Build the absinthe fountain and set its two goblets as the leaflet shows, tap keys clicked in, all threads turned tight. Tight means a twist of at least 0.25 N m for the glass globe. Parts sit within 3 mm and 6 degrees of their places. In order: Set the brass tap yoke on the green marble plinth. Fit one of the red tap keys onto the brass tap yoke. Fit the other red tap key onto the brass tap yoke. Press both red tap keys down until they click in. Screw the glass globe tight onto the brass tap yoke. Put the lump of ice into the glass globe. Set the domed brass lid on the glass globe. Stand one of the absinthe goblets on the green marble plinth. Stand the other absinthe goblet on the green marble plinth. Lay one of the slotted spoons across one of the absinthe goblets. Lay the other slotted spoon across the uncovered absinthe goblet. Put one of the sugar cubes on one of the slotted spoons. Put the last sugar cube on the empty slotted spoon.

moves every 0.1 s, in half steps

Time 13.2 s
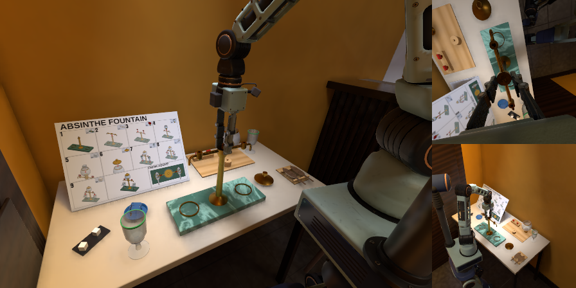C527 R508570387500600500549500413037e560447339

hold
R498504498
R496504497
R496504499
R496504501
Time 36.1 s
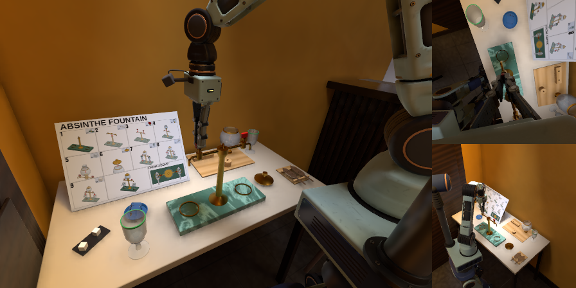C527 R490562377500600500450500586007e561448349

hold
R500500500500500500515
hold
hold
hold
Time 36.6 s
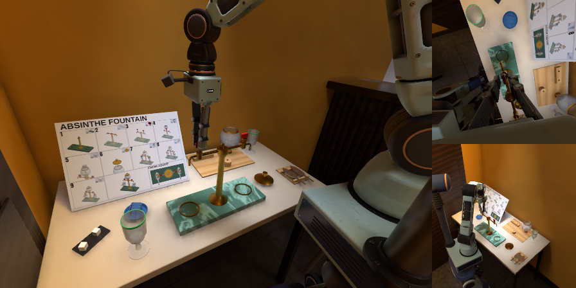C527 R489562377500600500450500586022e561448349

hold
hold
R500492500
R502484500
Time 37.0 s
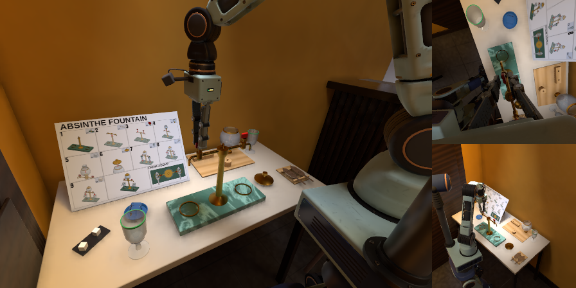C527 R489561377500600500450500586022e562448349

R509472505505500493497
R519466511511500483492
R530468518517498468500
R543476524522498457494
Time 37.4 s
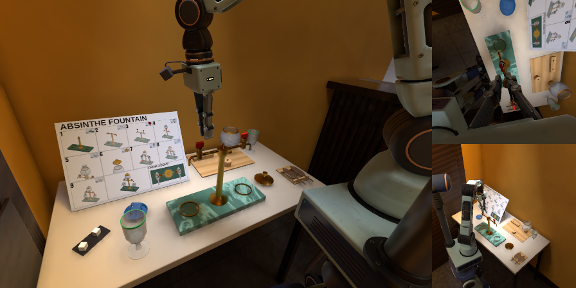C527 R494555379512599507449500586014e560448347

R554486532530498448500
R560492535534498444492
R560496535537498443500
R558498535537498441500e421546486
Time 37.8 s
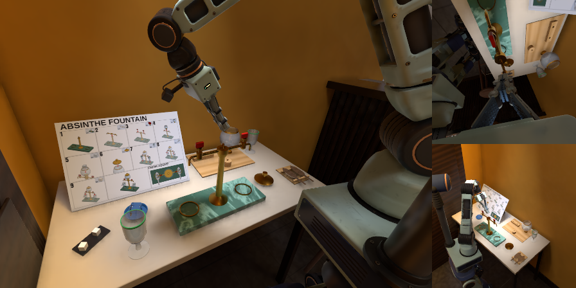C527 R507553387552579532447500585000e548454347

R558500535537500441500
R556500532535500440500
R548504529532502446500
R539510524529504454500
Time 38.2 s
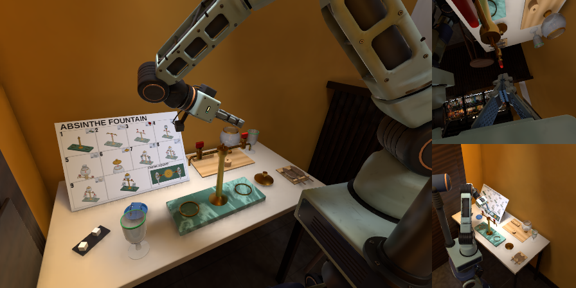C527 R518553394578542547448500586000e532466345

R528514516521504465500
R519518511514502476500
R509516505
R504512501
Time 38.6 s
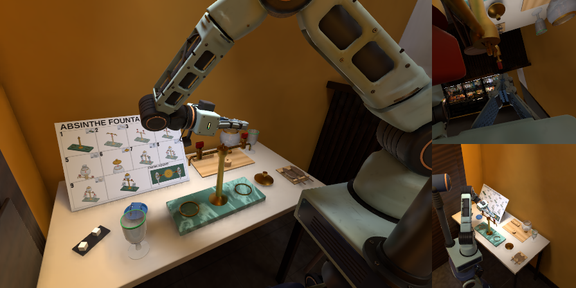C527 R522557396583525549449500586000e523476345

R502506500500500500500
hold
hold
hold
hold
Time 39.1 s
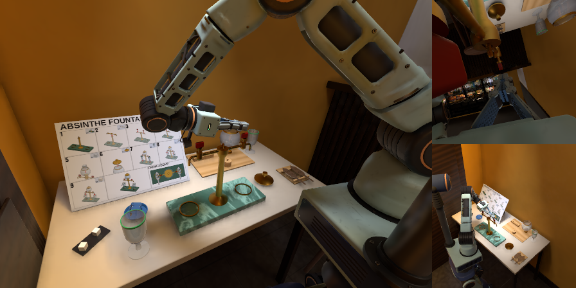C527 R522557396583525549449500586000e523476345

R498504498
R498508498
R496512497
R498514498
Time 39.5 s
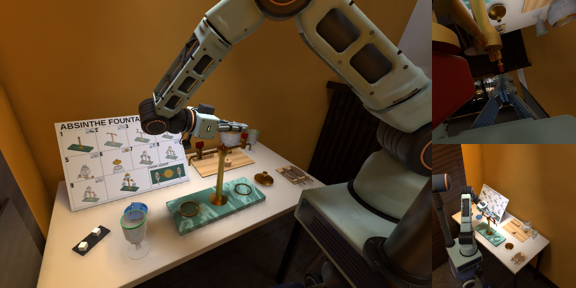C527 R521559395583525549449500586000e522477345

R498514498
R500514498
R498514500
R498516500
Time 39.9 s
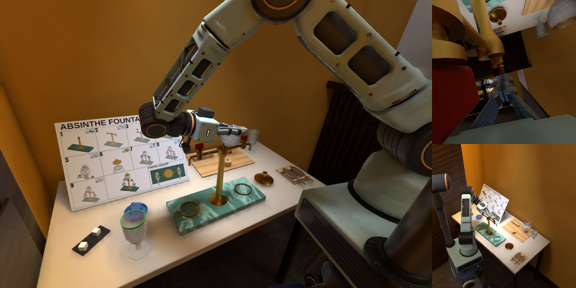C527 R521561395583526549450500586000e521478346

R500516500
R500520500
R498522500
R498524498
